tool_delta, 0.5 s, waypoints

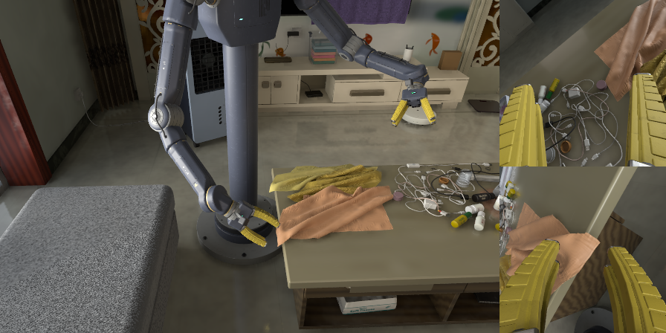R 67 906 928, 82 56 -12, -56 74 -38, 61. L 640 658 1280, -24 51 -82, -85 30 43, 110. Camera 1455, 0 56 83, 100 1 0

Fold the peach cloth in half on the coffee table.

R491523502503504556499
